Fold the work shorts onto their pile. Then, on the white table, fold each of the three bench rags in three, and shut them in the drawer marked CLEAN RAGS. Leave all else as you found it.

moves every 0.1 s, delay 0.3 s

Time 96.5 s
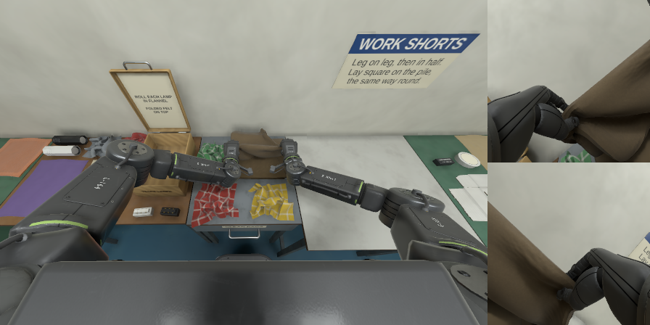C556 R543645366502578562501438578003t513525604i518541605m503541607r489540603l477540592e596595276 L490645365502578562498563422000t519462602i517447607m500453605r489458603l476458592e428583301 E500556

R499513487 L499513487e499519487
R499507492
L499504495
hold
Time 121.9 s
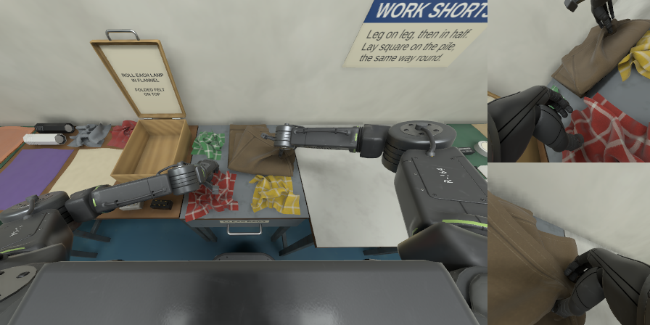C556 R544639360500600500558500582040t513509605i518562605m503562606r490563602l477563592e587563302 L470634324501600505474505404037t512485604i517436605m504436605r490435602l477434592e392587273 E500556

Rt500506500i500495500m500494499r500495500l500495500
Rt500506500i500495500m500494499r500495500l500495500
Rt500506500i500494500m500494500r500495500l500495500
Rt500507500i500494500m500495500r500495500l500495500
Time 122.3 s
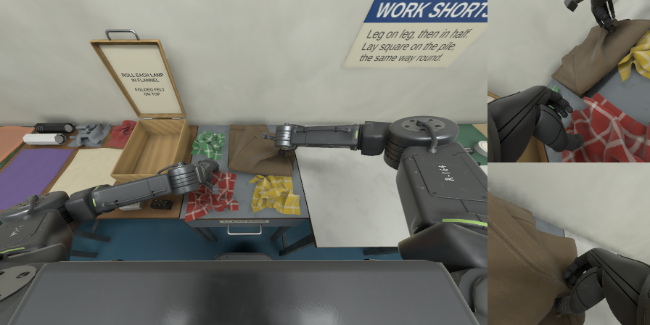C556 R544639360500600500558500582029t513514605i518556605m503555606r490557602l477556592e587561302 L470633324501600505474505404037t512485604i517436605m504436605r490435602l477434592e392587273 E500556

Rt500507500i500494500m500495500r500495500l500495500
Rt500508500i500494500m500494500r500494500l500495500
Rt500508500i500494500m500494500r500494500l500495500
Rt500508499i500493499m500494499r500494500l500495500
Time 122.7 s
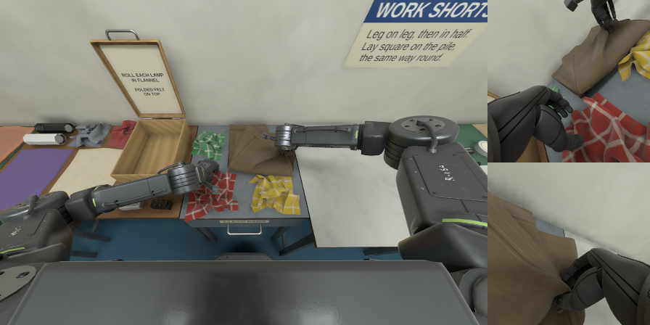C556 R544639360500600500558500582017t513520605i518550606m503549606r490551602l477550592e587561302 L470633324501600505474505404037t512485604i517436605m504436605r490435602l477434592e392587273 E500556

Rt500509499i500493498m500493499r500494499l501495500
Rt500509499i500494498r500493499l501495500
R500499499t500507498i499497499m500498499r500494499
Rt501517494i499492497m501496497
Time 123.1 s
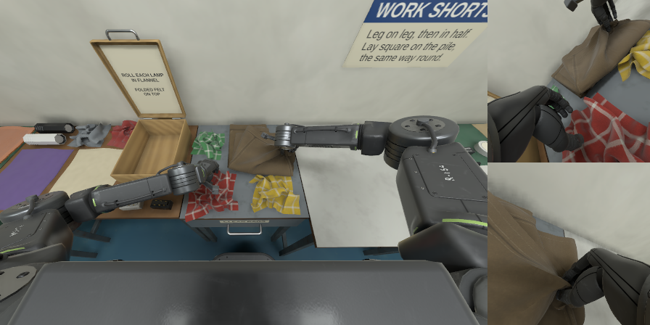C556 R544639360500600500558500582005t513525605i518543606m503543606r490545603l476544592e587561302 L470633324501600505474505404037t512485604i517436605m504436605r490435602l477434592e392587273 E500556

Rt502525490i498487495m501493496
Rt502527489i498486494m501492496
hold
Rt502527489
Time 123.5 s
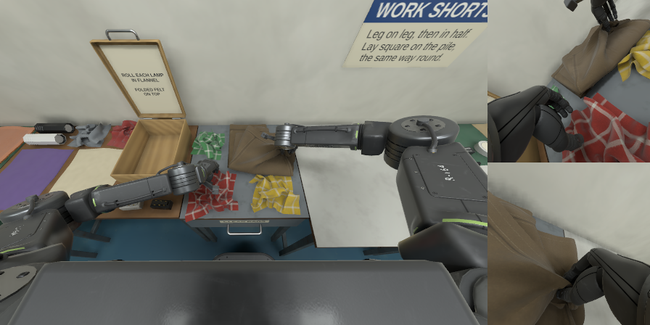C556 R544639360500600500558500582001t513527605i519541605m503541606r489540602l477540592e587561302 L470633324501600505474505404037t512485604i517436605m504436605r490435602l477434592e392587273 E500556

Rm501492496
Rt502528489i497487494
Rm501491496
R500499500
R500497502500499500500
R499494505501497499500t502529488
R497492509502494498500
R496490512503492498500
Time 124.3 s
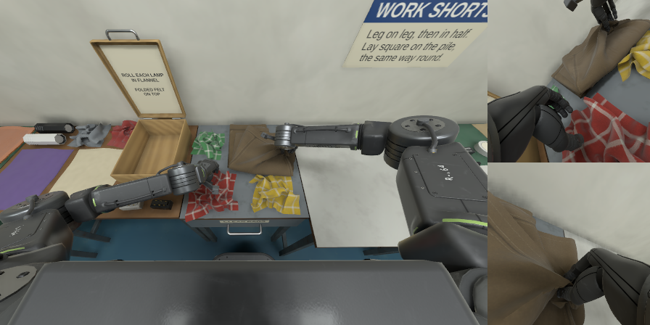C556 R544639360500600500558500582001t513527605i519541605m501540606r489540602l477540592e587561302 L470633324501600505474505404037t512485604i517436605m504436605r490435602l477434592e392587273 E500556

R494491514503491498500i497486493
R493492516503490498500
R491494517504490498500
R490495518504490499500
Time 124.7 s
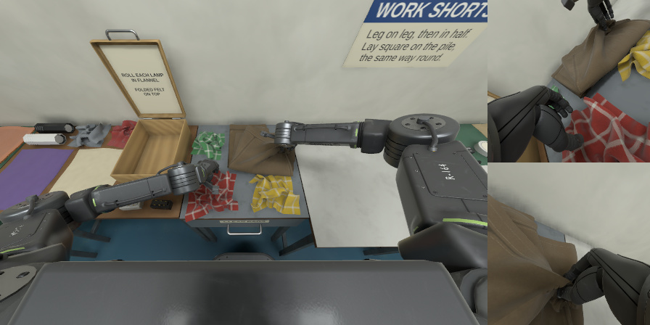C556 R543636364501600502552498585001t513527605i519541605m502540606r489539602l477540592e586560303 L470633324501600505474505404037t512485604i517436605m504436605r490435602l477434592e392587273 E500556

R489497518504490499500
R488497517504489499500
R488498517504489499500
R488499516504490499500e487499506
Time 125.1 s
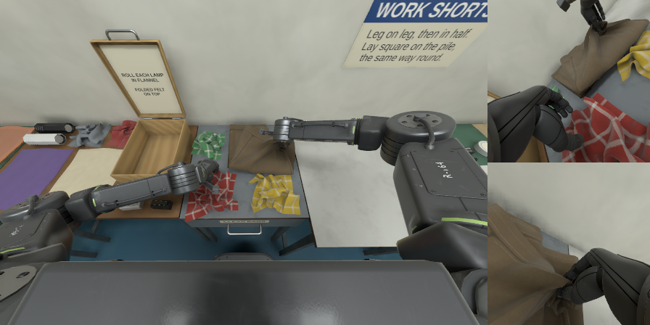C556 R540635369503600506543494590001t513528605i517542606m501540606r489539602l477540592e584560304 L470633324501600505474505404037t512485604i517436605m504436605r490435602l477434592e392587273 E500556

R488500516504490499500e488500505
R488500516505490499500
R487500516505489499500
R486500515504489499500
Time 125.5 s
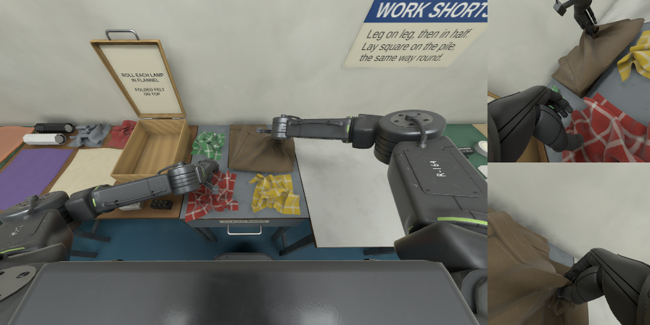C556 R536635375503599510532490594001t513528605i517543606m501541607r489539602l477540592e580560306 L470633324501600505474505404037t512485604i517436605m504436605r490435602l477434592e392587273 E500556

R486501515504489499500
R485501514504489500500
R485502513505489500500
R485502513505489500500
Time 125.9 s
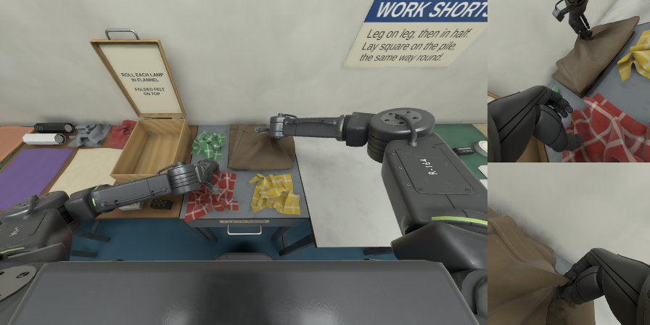C556 R532635381503599515520485597001t513528605i517543606m501541607r489539602l477540592e577561307 L470633324501600505474505404037t512485604i517436605m504436605r490435602l477434592e392587273 E500556

R485502513505489500500
R485502512505489500500
R487502510504490500500
R490502507503492500500
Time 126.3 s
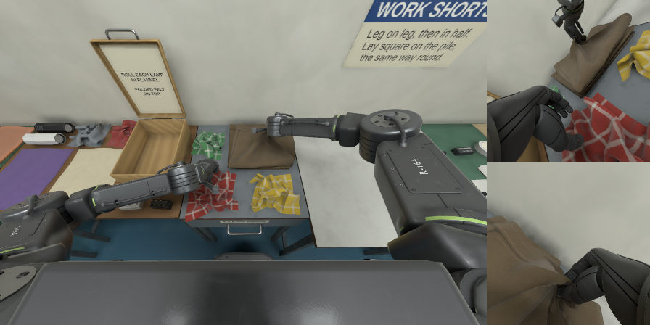C556 R527635386502598519508480598001t513529605i517543606m501541607r489539602l477540592e574563307 L470633324501600505474505404037t512485604i517436605m504436605r490435602l477434592e392587273 E500556

R494501504
Rm503491495
hold
hold
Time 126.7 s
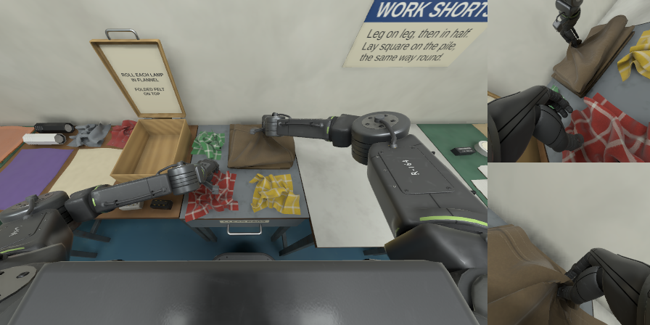C556 R523636389500597523498477597000t514529605i517543606m501541607r489539602l477540592e571564308 L470633324501600505474505404037t512485604i517436605m504436605r490435602l477434592e392587273 E500556

hold
hold
hold
hold
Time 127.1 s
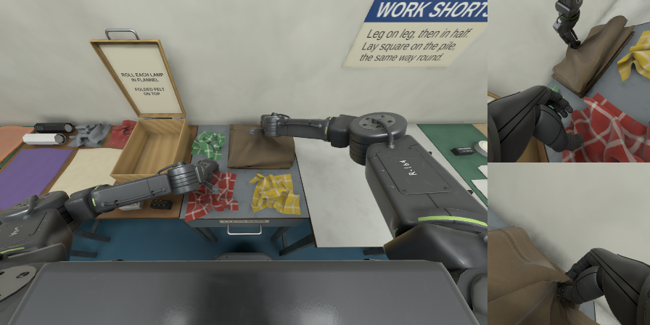C556 R523636390499597524497476597001t514529605i517543606m503541607r489539602l477540592e571564308 L470633324501600505474505404037t512485604i517436605m504436605r490435602l477434592e392587273 E500556

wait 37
R500502497497499500500
R498504496493499500500e491493503
R497506494490498500500e489493504
R497506494489498500500
hold
R499501497495499500500
hold
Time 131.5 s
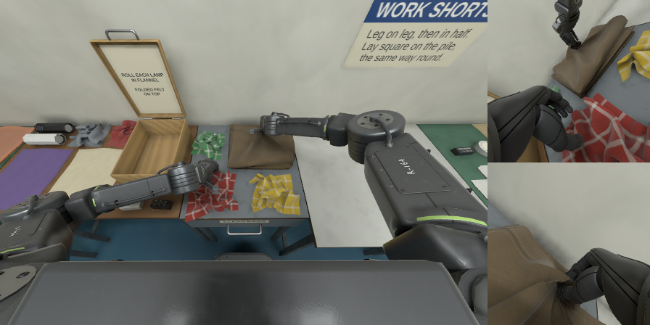C556 R522638388499599517496483599001t514529605i517543606m503541607r489539602l477540592e569563309 L470634324501600505474505404037t512485604i517436605m504436605r490435602l477434592e392587273 E500556

hold
hold
hold
hold
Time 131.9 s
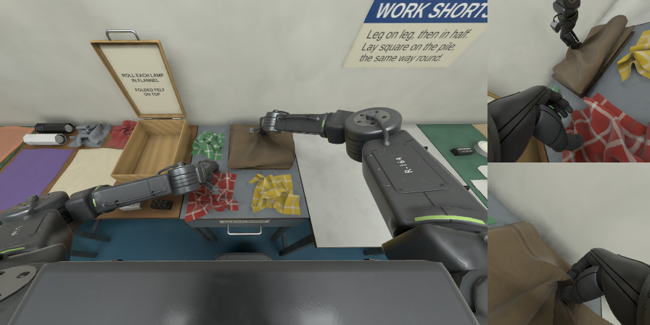C556 R522639388499599511495489599001t514529605i517543606m503541607r489539602l477540592e568562309 L470634324501600505474505404037t512485604i517436605m504436605r490435602l477434592e392587273 E500556

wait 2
Rt501521492i499489496m501496497r499503501l498504501
Rt499501498i501508501m500514500r499515503l497514503
Rt499479500i500525501m500534501r497533501l497530501
Rt499472500i500530500m500533499r500531500l502531498
Rt499469499i499531496r501520498l503523496
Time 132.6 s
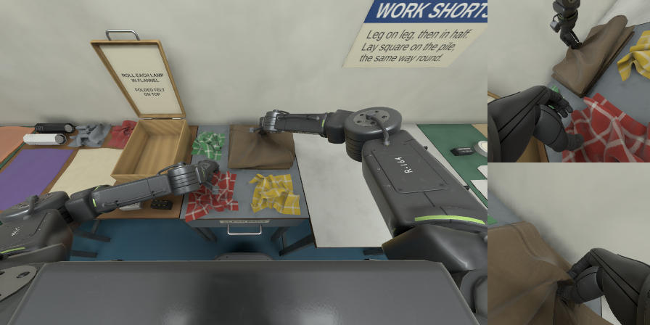C556 R522639388499599511495489599002t514529605i518544606m503544606r489544603l475544593e568562309 L470634324501600505474505404037t512485604i517436605m504436605r490435602l477434592e392587273 E500556

Rt500477497i500518497r502510498l502512497
Rt500485496i500506499m500503499r501506498l501504499
Rr501504499l501502499
hold
